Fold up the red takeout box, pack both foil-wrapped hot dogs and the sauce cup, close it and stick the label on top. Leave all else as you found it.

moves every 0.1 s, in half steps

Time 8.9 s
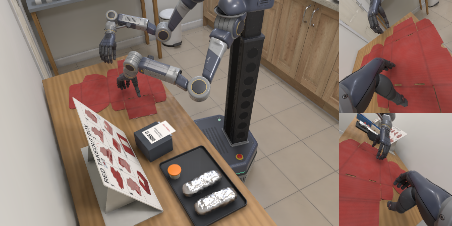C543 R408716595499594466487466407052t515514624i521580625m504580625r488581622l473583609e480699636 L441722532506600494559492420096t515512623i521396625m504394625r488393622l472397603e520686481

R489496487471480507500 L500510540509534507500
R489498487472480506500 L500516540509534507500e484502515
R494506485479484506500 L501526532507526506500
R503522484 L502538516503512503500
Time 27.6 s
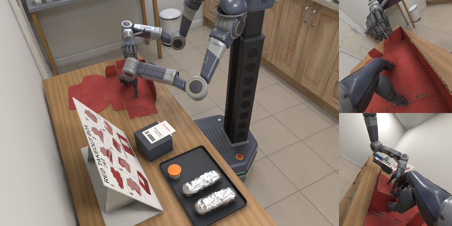C543 R442713581512577437513436424053t515512624i521580625m504581626r488581622l473583609e501712631 L440728542497600502538503407096t515511623i521396625m504394625r488393622l472396603e518689486

R523500464
R529500470t499503500
R531502475
R533504481
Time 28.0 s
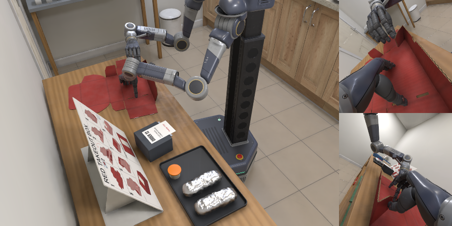C543 R447713574512577437514436424052t513514624i521580625m504581626r488581622l473583609e506714630 L440728542497600502538503407096t515511623i521396625m504394625r488393622l472396603e518689486

R533506485
R529508491t501501500
R518506496t502501500
Rt502500500
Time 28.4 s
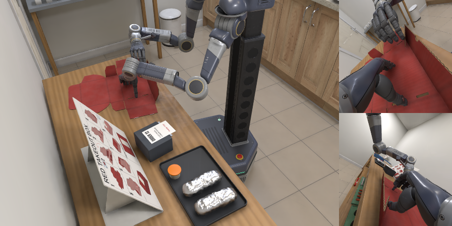C543 R453714572512577437513436424051t513514624i521580625m504581626r488581622l473583609e511715630 L440728542497600502538503407096t515511623i521396625m504393625r488393622l472396603e518689486

Rt502500500
Rt502500500
Lt499497500
Rt502499500
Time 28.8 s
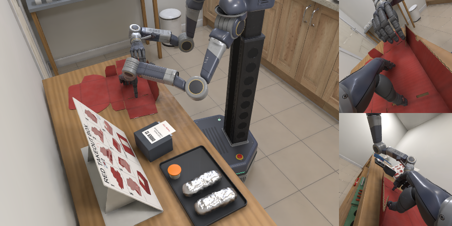C543 R453714572512577437514436424051t514514624i521580625m504581626r488581622l473583609e511715630 L440728542497600502538503407096t515511623i521396625m504393625r488393622l472396603e518689486

R497498503
R478492515 Lm502511503
R459486526
R455484539t501499500 Lt499496501
